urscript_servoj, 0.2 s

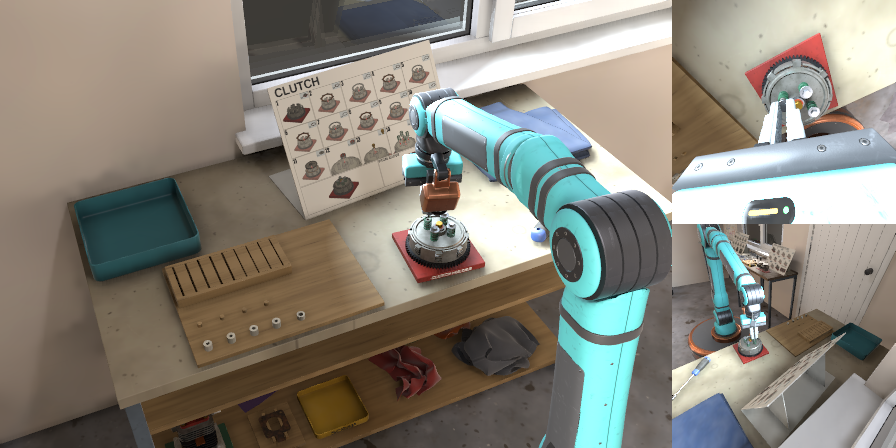R joints 26 3 105 0 71 -168, 614 -269 116, 0 0 -100, -61 -79 0, 9. Camera -161 671 1103, 57 -50 -65, -68 -74 -2
servoj([0.4524, 0.0526, 1.8383, -0.0006, 1.2438, -2.9371])
rq_move(235)

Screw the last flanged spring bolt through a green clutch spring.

servoj([0.4505, 0.0501, 1.8419, -0.0004, 1.2426, -2.9347])
rq_move(255)
